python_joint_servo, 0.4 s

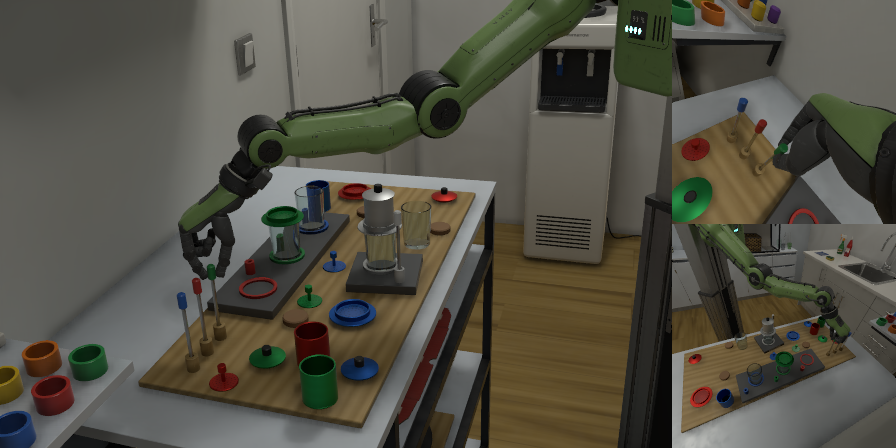R joints 49 10 44 -57 20, 734 -275 137, 3 10 -99, 92 -40 -1, 3, tips 15 33 124, 16 58 125, 6 44 73, -10 40 65. Torso joints 845. Base. Camera 1030 789 709, -40 -81 -42, -88 47 -6
arm.servo_j([0.863, 0.170, 0.760, -0.993, 0.356])
arm.gripper.move(0.003)
arm.move_thumb(0.015, 0.033, 0.124)
arm.move_index(0.016, 0.058, 0.125)
arm.move_middle(0.006, 0.044, 0.073)
arm.move_ring(-0.010, 0.040, 0.065)
torso.move(0.845)
base.move(0.000, 0.000, 0.000)

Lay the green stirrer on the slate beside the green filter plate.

arm.servo_j([0.860, 0.178, 0.903, -1.134, 0.361])
arm.gripper.move(0.000)
arm.move_thumb(0.016, 0.039, 0.122)
arm.move_index(0.017, 0.053, 0.124)
arm.move_middle(0.006, 0.044, 0.070)
arm.move_ring(-0.010, 0.040, 0.062)
